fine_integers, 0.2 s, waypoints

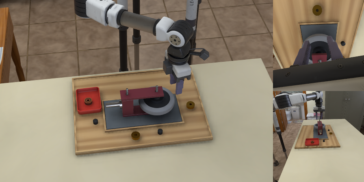R 699 172 130, 0 0 -100, 86 51 0, 40. Base. Camera 1763 281 1227, -67 -15 -73, -21 98 -1
69876,17217,13015,15521,27262,-12,4020,0,0,0

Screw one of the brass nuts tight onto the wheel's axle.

68242,21538,8378,14041,28076,130,4020,12,-3,-1
